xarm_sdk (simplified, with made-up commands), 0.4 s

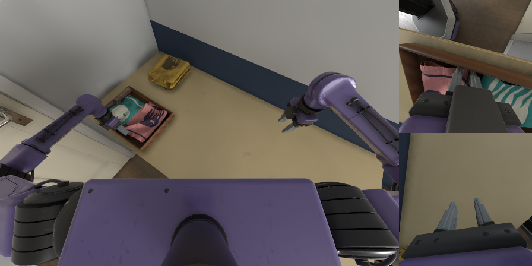R 365 -353 997, 0 0 -100, -100 -6 0, 41. L 415 409 829, -14 -21 -97, 53 81 -25, 20. Base. Head 0 66. Camera 110 0 1486, 41 0 -91, 0 -100 0
right.set_servo_cartesian([365.0, -353.4, 997.1, 179.9, 0.1, -86.4])
right.set_gripper_position(372)
left.set_servo_cartesian([415.2, 409.4, 829.2, -165.7, -0.1, 146.8])
left.set_gripper_position(185)
base.move(0.0, 0.0, 0.0)
head.move(-0.1, 65.9)

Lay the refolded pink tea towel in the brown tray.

right.set_servo_cartesian([364.9, -353.6, 997.4, 179.9, 0.1, -86.4])
left.set_servo_cartesian([417.2, 411.5, 829.7, -170.2, 0.0, 146.8])
left.set_gripper_position(184)
